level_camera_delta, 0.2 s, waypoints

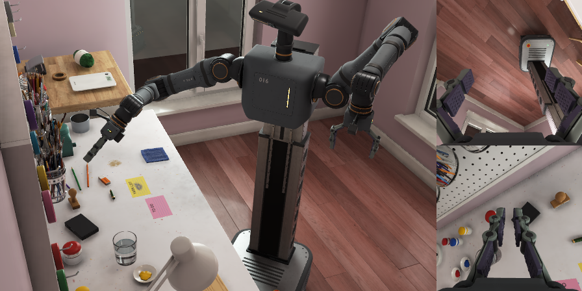R -412 1065 1529, -62 69 -38, -3 46 89, 13. L 435 892 1343, 0 100 0, -92 0 39, 106. Camera 1346, 2 55 84, 100 -3 0

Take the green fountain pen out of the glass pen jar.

R499436504514487516500 L500500500500500500500
